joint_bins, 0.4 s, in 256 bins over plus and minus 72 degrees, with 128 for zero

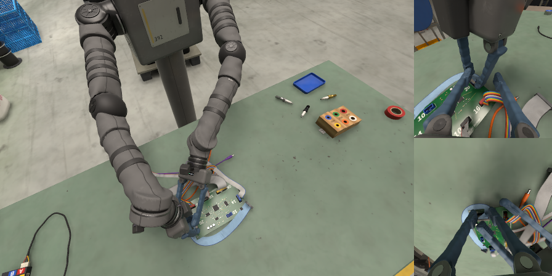R joints 73 18 -47 30 92 -104 -48, 745 -285 31, 10 17 -98, -99 8 -9, 29. L joints 74 -14 -104 42 -144 16 32, 717 -288 44, 61 -65 -46, -79 -57 -23, 55. Camera 898 -252 692, -51 22 -83, 51 85 -9

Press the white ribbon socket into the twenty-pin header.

131 127 118 127 130 130 129 39 128 128 128 128 128 128 128 113
